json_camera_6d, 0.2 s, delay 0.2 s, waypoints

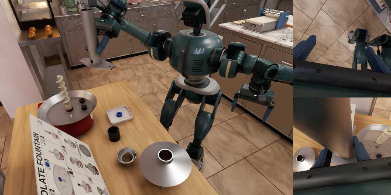R -195 -178 681, -39 91 -14, -85 -30 44, 45. L 428 67 776, 2 81 58, -83 -31 47, 110. Base. Camera 668, -2 -81 -58
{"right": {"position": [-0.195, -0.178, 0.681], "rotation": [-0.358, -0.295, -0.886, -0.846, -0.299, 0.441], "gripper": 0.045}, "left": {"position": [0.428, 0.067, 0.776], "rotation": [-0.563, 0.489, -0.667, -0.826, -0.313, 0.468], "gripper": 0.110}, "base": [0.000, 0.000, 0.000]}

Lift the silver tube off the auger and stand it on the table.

{"right": {"position": [-0.128, -0.104, 0.721], "rotation": [-0.178, -0.253, -0.951, -0.970, -0.120, 0.214], "gripper": 0.036}, "left": {"position": [0.428, 0.067, 0.776], "rotation": [-0.562, 0.492, -0.665, -0.827, -0.311, 0.468], "gripper": 0.110}, "base": [0.000, 0.000, 0.000]}
